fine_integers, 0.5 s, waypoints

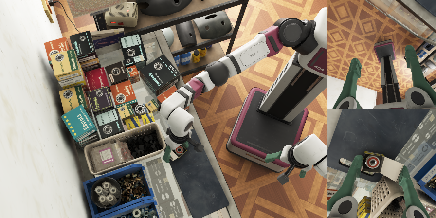R 591 -407 44, 23 4 -97, 89 -41 19, 81. L 524 -57 200, 0 0 -100, 0 -100 0, 100. Camera 906 -316 1336, -32 -15 -94, -42 91 0
59072,-40719,4400,25413,16600,3300,8092,52379,-5672,19967,-31413,-18,3,10000

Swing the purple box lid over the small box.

58424,-40406,4631,24855,16323,3829,6337,52415,-5651,19959,-31415,-25,-6,10000
